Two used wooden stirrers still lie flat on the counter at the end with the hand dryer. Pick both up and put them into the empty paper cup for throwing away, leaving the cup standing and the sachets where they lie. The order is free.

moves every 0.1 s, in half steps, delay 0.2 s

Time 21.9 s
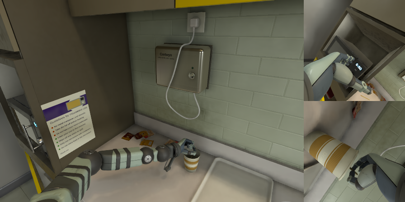C526 R549652416595531492510495599000t514529590i516545592m506537554r491535549e439620368 L321595377591500541541496409081t513510603i518411604m503411605r489410602e277574269

Rt500499500i500501500
Rt500497500i499503500
Rt500495500i499505500
Rt500497500i499505500m500500502r500500502
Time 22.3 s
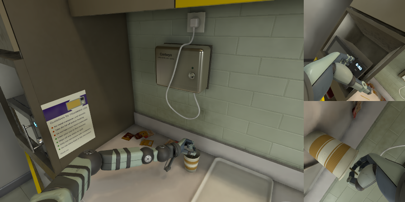C526 R549652416595531492510495599002t514528590i516546592m506537554r491535549e439620368 L321595377591500541541496409081t513510603i518411604m503411605r489410602e277574269

Rt500499500i499505500m500499505r500499504
Rt500501500m500499506r500499505
Rt500502500r500499504
Rm499500503r500500503
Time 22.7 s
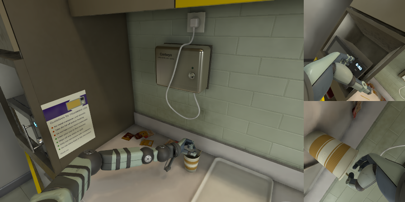C526 R549652416595531492510495599007t514525590i515552592m506536559r491534552e439620368 L321595377591500541541496409081t513510603i518411604m503411605r489410602e277574269

hold
Rm500500502
R499496498t500498501i500501500
R494480499499500503500
R486464500500500507500t500498500
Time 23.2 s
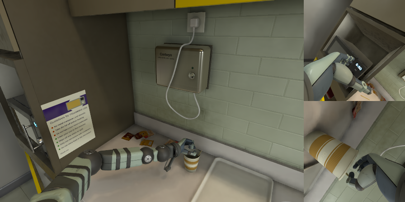C526 R549652416595531492510495599006t514526590i515553592m505536562r491534555e439620368 L321595377591500541541496409081t513510603i518411604m503411605r489410602e277574269

R468456503501500512500
R451460507502500518500
R430466511501498523500
R414472513500498529500e444438500
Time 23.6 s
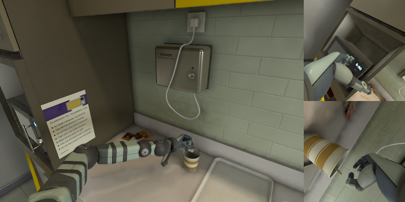C526 R543645417592539492511496599008t514524590i515554592m506536562r491534555e434611370 L321595377591500541541496409081t513510603i518411604m503411605r489410602e277574269

R399480516500498532500e442442494
R395490516501498533500
R393498517502498535500
R396506518502498535500
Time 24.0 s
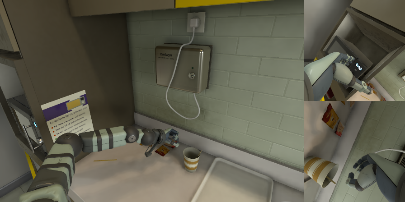C526 R523642421581558494510497600008t514524590i515554592m506536562r491534555e422599369 L321595377591500541541496409081t513510603i518411604m503411605r489410602e277574269

R394510519502498535500
R396514518500498536500
R398516517500498536500e474466484
R398518517501498533500e474476484
